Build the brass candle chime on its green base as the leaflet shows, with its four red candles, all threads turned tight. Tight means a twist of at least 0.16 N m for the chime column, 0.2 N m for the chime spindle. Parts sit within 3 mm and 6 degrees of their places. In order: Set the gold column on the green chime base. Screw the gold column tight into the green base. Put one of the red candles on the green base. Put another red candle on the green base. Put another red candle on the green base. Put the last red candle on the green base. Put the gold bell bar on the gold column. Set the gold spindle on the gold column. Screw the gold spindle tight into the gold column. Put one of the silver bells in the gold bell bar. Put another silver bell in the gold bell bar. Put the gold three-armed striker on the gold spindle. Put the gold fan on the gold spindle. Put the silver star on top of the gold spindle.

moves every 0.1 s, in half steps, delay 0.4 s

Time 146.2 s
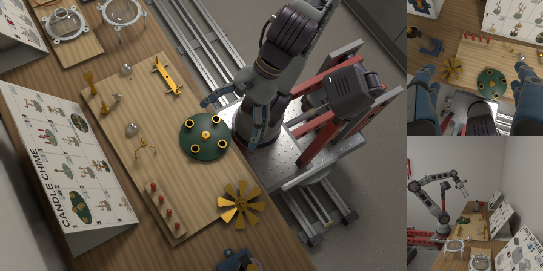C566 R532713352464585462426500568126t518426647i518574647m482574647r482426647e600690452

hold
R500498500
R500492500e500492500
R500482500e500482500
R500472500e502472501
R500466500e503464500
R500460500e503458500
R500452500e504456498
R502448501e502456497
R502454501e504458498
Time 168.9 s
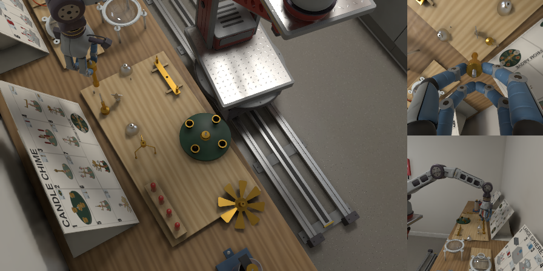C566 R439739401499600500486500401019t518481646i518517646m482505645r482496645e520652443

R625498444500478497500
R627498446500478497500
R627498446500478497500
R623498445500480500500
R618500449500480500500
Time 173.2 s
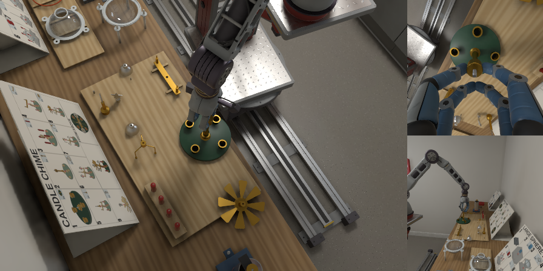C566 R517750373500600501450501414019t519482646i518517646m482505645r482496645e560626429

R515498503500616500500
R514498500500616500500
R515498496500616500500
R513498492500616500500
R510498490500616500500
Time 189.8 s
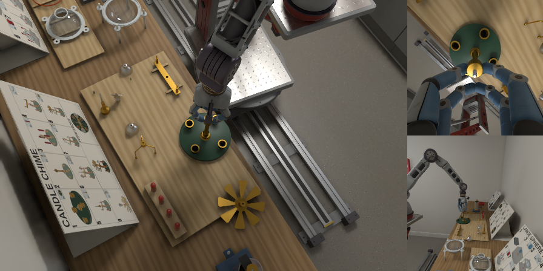C566 R522750375500600501402500521019t518482646i518518646m482505642r482495642e562624430

R506500485500614500500
R502500484500614500500
R499500484500608500500t500516493i500476490m500487493r500512494
R500500490500568500500t500506498i500492497m500495498r500504498
R500500497t500499500i500500501m500501500r500499500
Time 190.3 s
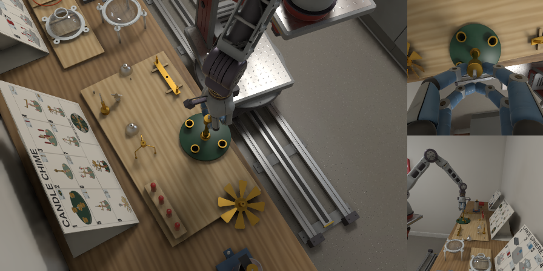C566 R525750372501600500472500596019t518483646i518518646m482505642r482495642e564624429

Ri500501500
R500500500500500500500m500501500
Rt500500499i500501500r500500499
Rt500498500i500503500m500502500r500498500
Rt500493500i500507500m500510502r500489502
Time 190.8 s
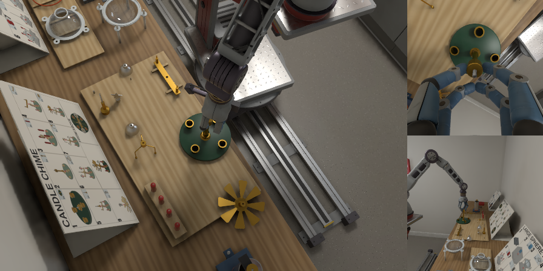C566 R525750369500600500533500594023t518480647i518519647m482507643r482493642e564625428

Rt500493500m500514503r500487504
Rt500496500i500503500m500514503r500487504
Rt501500500r500491503
Ri500499500m500505501
R500500500500492500500t500501500m500503501r500497500
R500500507500452500500r500498500
R501500516500410500500
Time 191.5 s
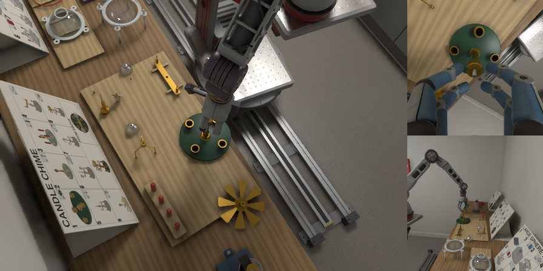C566 R525750369500600500534500594037t518473646i518526647m482519645r482481645e564625428

R500498517500390500500
R497500518500386500500
R491500516500386500500
R488500514500386500500
R487500511500386500500
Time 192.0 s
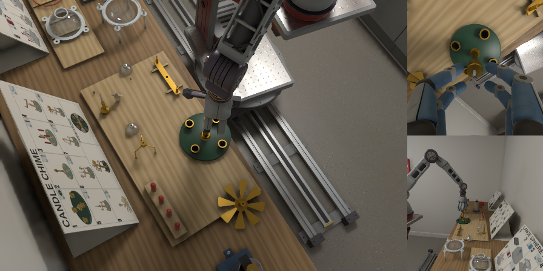C566 R525750371500600500499500600035t518474646i518525647m482524646r482476646e564625428

R484500508500386500500
R482500504500386500500
R483500500500386500500
R483500496500384500500
R485502494500384500500
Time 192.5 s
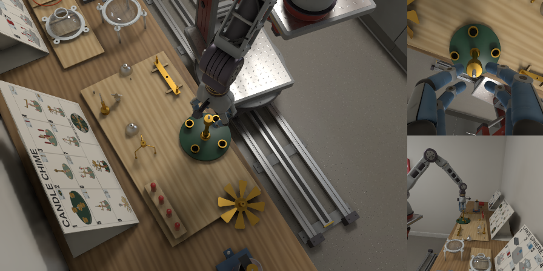C566 R523750374501600501412500547035t518474646i518525647m482524647r482475646e563624430

R485502490500386500500
R488500486500386500500
R490500486500386500500
R494500484500386500500
R500500483500386500500
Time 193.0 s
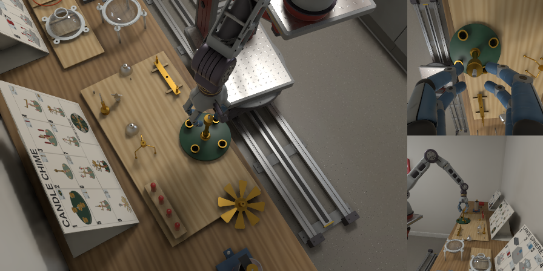C566 R519750374500600501411501454035t518474646i518525647m482524647r482475646e560625430

R503500482500386500500
R504500483500386500500
R509500484500386500500
R514500488500386500500
R516500492500386500500
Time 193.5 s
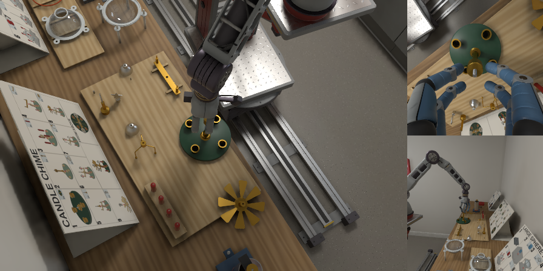C566 R517750370500600501509501400035t518474646i518525647m482524647r482475646e559627427

R516500494500386500500
R517500497500386500500
R517500500500384500500
R515498503500392500500
R510500503500434500500
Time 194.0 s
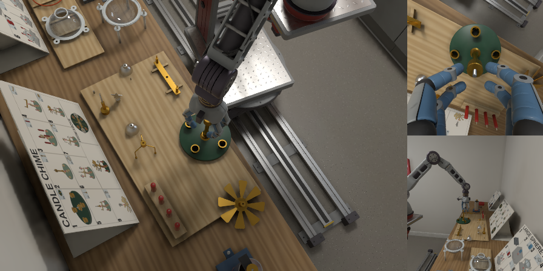C566 R519750366499600501592501460035t518474646i518525647m482524647r482475646e561628426

R504500501500476500500
R502500501
hold
Rt500501500i500498500m500498500r500501500
Rt500505500i500494500m500495500r500505500
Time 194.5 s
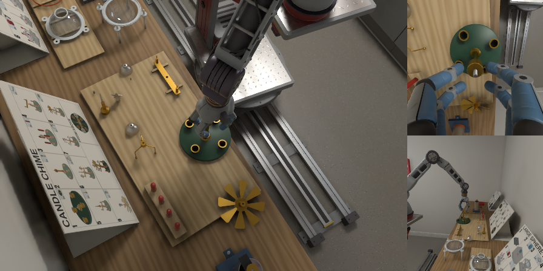C566 R523750366499600500587501550035t518474646i518525647m482524647r482475646e563627426

Rt500508500i500491500r500508500
Rt500510500i500495500m500495500r500504500
Rt500505500i500495500m500495500r500505500
Rt500499500i500499500m500495500r500504500
Rt500505498i500492497m500495498r500506498
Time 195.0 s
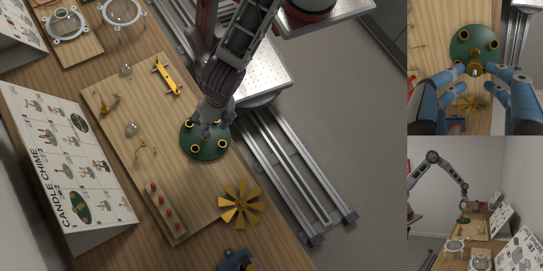C566 R523750367499600500586500551029t518477646i518522647m482522647r482478646e563626426

Rt500515494i500480492m500484493r500516493
Rt500523490i500469485m500474487r500526487
Rt500524488i500467483m500475486r500525486
R498500499500508500500t500525489i500467483m500482490r500518490
R492500497500548500500t500524489i500468484m500483491r500517491
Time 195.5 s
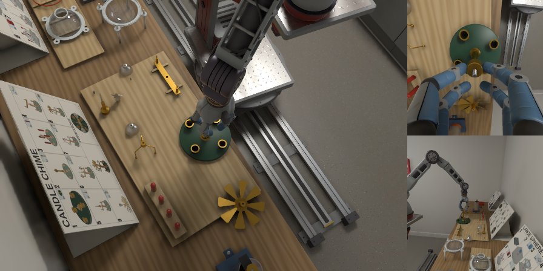C566 R523750367499600500586500551022t518481647i518519647m482514646r482486645e563626426

R485500497500592500500
R484500498500610500500t501522490m500484492r500516492
R483500500500614500500i500469485r500515492
R484500506498614499500m500485492
R484500508498614499500t500521491i500470486r500514493
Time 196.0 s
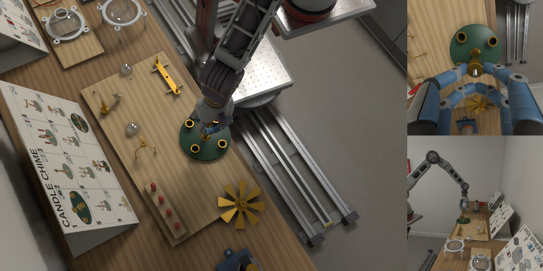C566 R522750366499600500596501529019t518483646i518518646m482505642r482495641e563627426

R486500512501616498500i500471486m500486493
R490500515501616498500t500520491r500513493
R493500517500614500500
R496500517500614500500i500472487m500487493
R500500517501614498500t500520492r500513494
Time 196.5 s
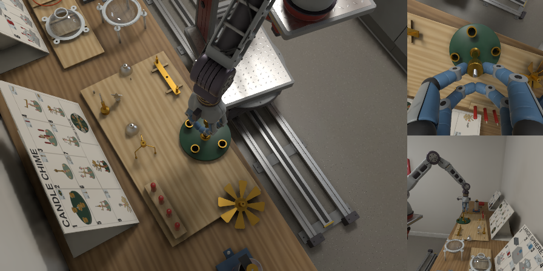C566 R518750367500600500571500430019t519483646i518518647m482505642r482495642e560628426

R503500517501614498500
R507500515500614500500
R510500514500614500500
R514500512500614500500t500519492i500474488m500489494r500511494
R514500508500616500500
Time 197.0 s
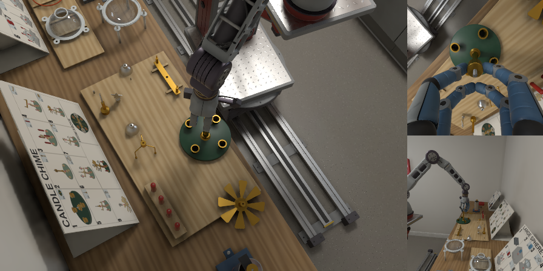C566 R517750372501600500472501404019t519483646i518518647m482506642r482495642e559627428

R517500504500616500500t500518493i500475489m500490495r500510495
R516500502501614498500
R517500497501614498500
R516500494500614500500t500518493i501476490
R514500490500614500500
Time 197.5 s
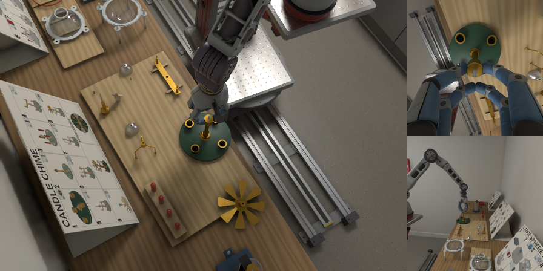C566 R520750375501600500402500479019t518482647i518518647m482506642r482495642e561625430

R511500488500616500500t500517493i501477490m500491496r500508496
R508500486500616500500i501477490
R506500485500614500500i501478491m500492496
R502500484501614498500i501478491
R499500484501608498500t500513495i501483494m500494497r500506497
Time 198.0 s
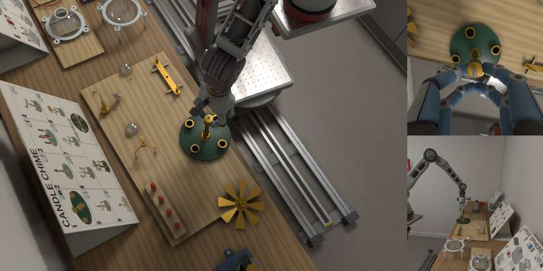C566 R525750373500600499435501576020t518482647i518518647m482506642r482495642e563624430

R498500489500568500500t500504498i500494498m500498499r500502499
Rt500499500i500501500m500501500r500499500
R500500500500504500500
Rt500499500r500499500
Ri500501500m500501500r500499500
